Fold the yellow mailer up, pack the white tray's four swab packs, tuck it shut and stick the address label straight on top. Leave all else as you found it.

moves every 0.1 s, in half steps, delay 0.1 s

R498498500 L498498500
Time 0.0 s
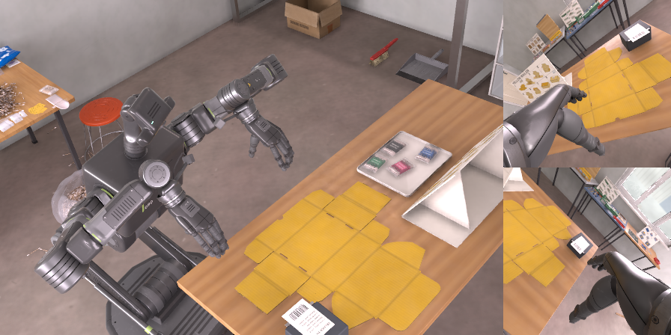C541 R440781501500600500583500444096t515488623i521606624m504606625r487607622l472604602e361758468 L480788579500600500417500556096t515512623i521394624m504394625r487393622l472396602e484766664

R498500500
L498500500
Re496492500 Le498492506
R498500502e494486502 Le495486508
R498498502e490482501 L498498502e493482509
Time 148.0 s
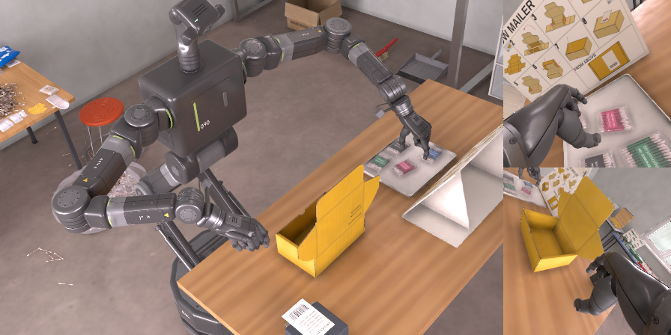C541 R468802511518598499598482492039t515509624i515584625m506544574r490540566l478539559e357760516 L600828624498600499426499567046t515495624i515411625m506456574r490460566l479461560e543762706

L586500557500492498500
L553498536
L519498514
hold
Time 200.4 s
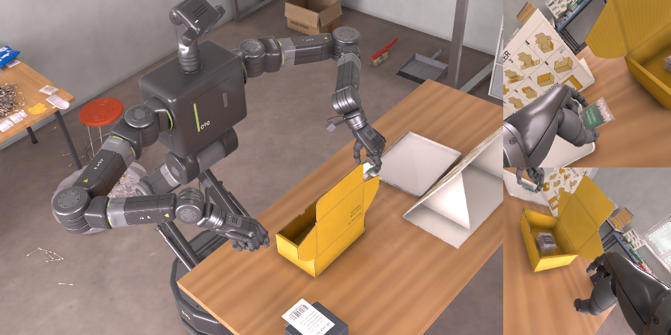C541 R468802511518598499598482492039t515509624i515584625m506544574r490540566l478539559e357760516 L554816595495600505427493568033t515486624i515420625m506455563r490457556l478458551e549764689

L434482423500502500500
L434484421500502500500
L436490423500502500500
L440494423
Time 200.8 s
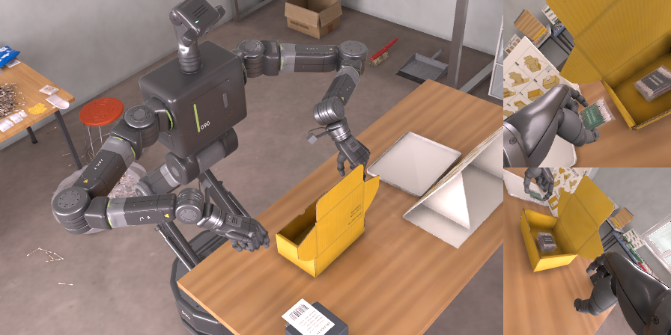C541 R468802511518598499598482492039t515509624i515584625m506544574r490540566l478539559e357761515 L540812578495600505428493569033t515486624i515420625m506455563r490457556l478458551e552765667

L442496423500502500500e484500400
L442496423e479496404
L440494423
L442500427
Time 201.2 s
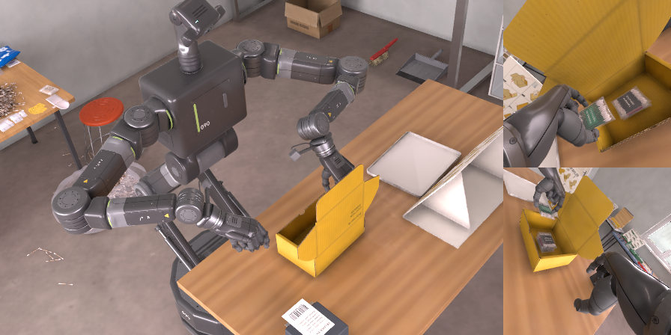C541 R468802510518598499598482492039t515509624i515584625m506544574r490540566l478539559e357761516 L527811561495600505429493570033t515486624i515420625m506455563r490457556l478458551e549766646

L451516436498502500500
L464536451
L482552476t500486498
L492558493e491526493
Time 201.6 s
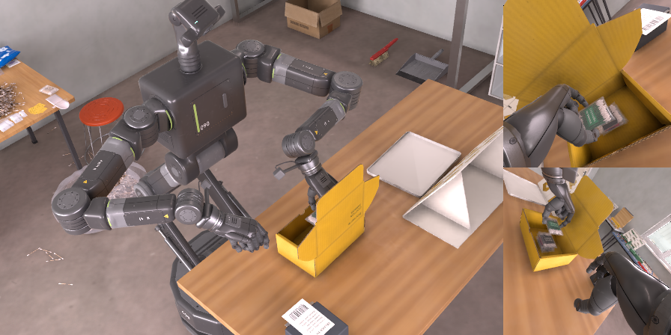C541 R467802510518598499598482492039t515509624i515584625m506544574r490540566l478539559e357761516 L516815547495600506429493570033t515486624i515420625m506455563r490457556l478458551e542769630

L500552502
L500538502
L500528502
L500518504
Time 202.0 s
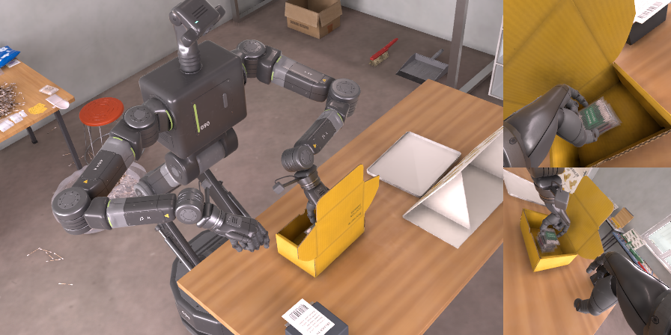C541 R468802511518598499598482492039t515509624i515584625m506544574r490540566l478539559e357761515 L515826545495600505429493570033t515486624i515420625m506455563r490457556l478458551e540774630

L500508504
hold
hold
hold
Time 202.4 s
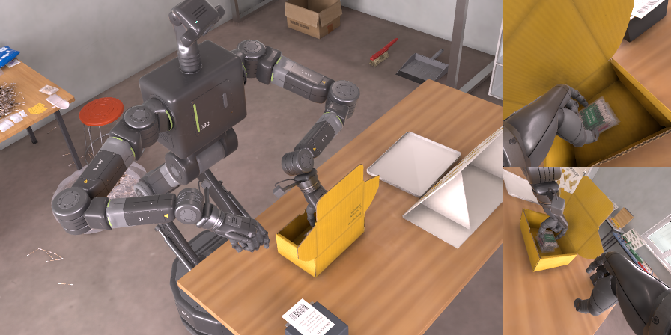C541 R467802510518598499598482492039t515509624i515584625m506544574r490540566l478539559e357761515 L515829546495600505429493570033t515486624i515420625m506455563r490457556l478458551e540775630

hold
L502500504
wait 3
Lt500493500i501507500
Lt499500500i500501500
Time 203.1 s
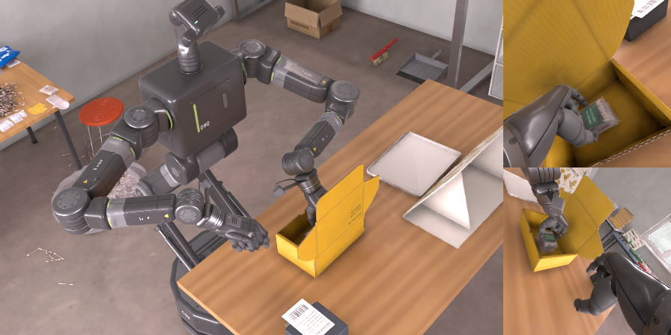C541 R467802511518598499598482492039t515509624i515584625m506544574r490540566l478539559e357761515 L516829546495600505429493570033t515486624i515420625m506455563r490457556l478458551e540776630

Lt500501500i500499500
Lt500501500i500498500
Lt500502500i500498500
Lt500502500i500497500
Lt500507500i500494500m500501504r500501502l501502502
Lt501506500m500502507r500502506l500501503
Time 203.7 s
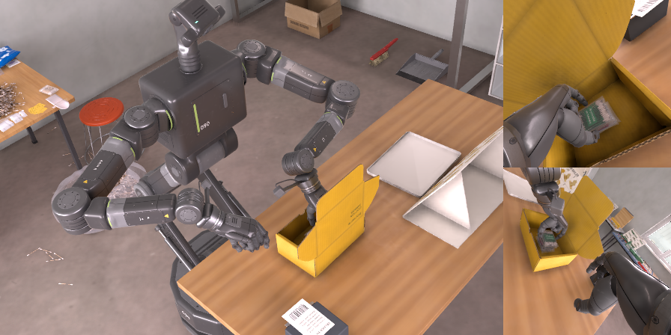C541 R468802511518598499598482492039t515509624i515584625m506544574r490540566l478539559e357761515 L516829546495600505429493570038t514489624i515417626m506455563r490457556l478458551e540776630

Lm500501509l501502505
Ll500501503
Lm500499504r500500502
Lr500500502l500500502
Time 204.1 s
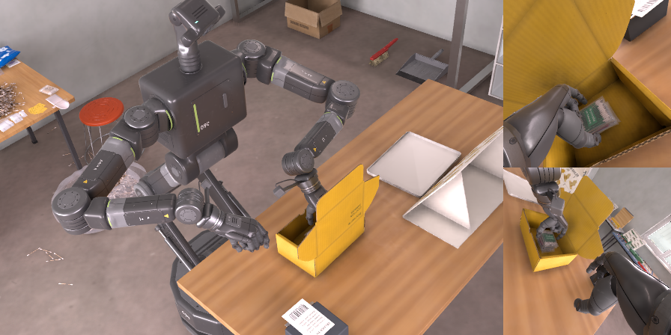C541 R468802511518598499598482492039t515509624i515584625m506544574r490540566l478539559e357761515 L516829546495600505429493570045t515495624i515412626m506457572r490459562l478460556e540776630

L500486502m500500502r500500502
L500468502r500500502
L500446502r500500502l500500501
L500426504e506460494
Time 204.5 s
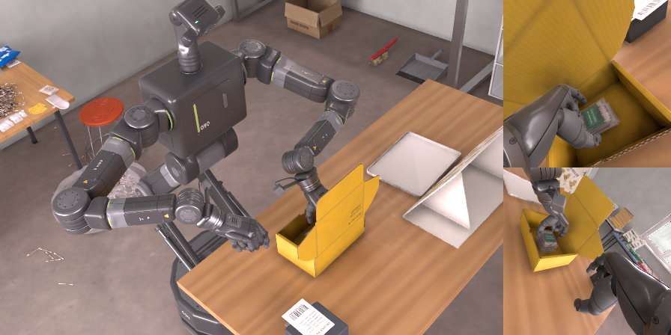C541 R468802510518598499598482492039t515509624i515584625m506544574r490540566l478539559e357761516 L515827546495600505429493571046t515495624i515412626m506457574r490459564l478460558e540774630

L500414504l501500501e507452492
L500408502e505450492
L500430502
L500464502l500501501
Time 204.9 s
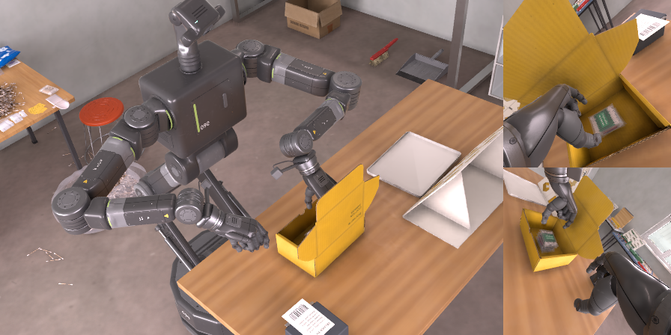C541 R467802511518598499598482492039t515509624i515584625m506544574r490540566l478539559e357761516 L515810546495600505429493570046t515495624i515412626m506457574r490459566l479460559e542765629

hold
hold
hold
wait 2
B502500500
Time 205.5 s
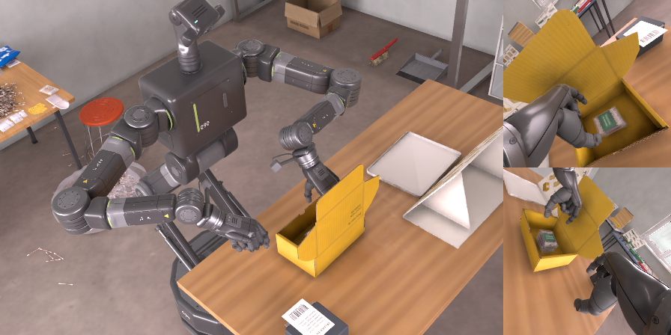C541 R468802511518598499598482492039t515509624i515584625m506544574r490540566l478539559e357760516 L515806546495600505429493570046t515495624i515412626m506457574r490460566l479461560e542763629

hold
B503500501
B504500501
B504501501
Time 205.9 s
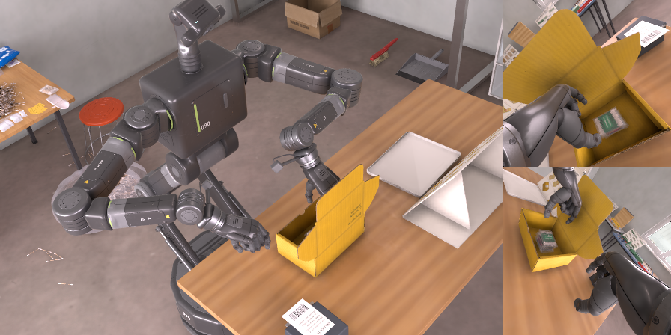C541 R468802510518598499598482492039t515509624i515584625m506544574r490540566l478539559e358760515 L516806545495600505429493570046t515495624i515412626m506457574r490460566l479461560e543763628

B504501501
B505500501
B505500501
B505500501
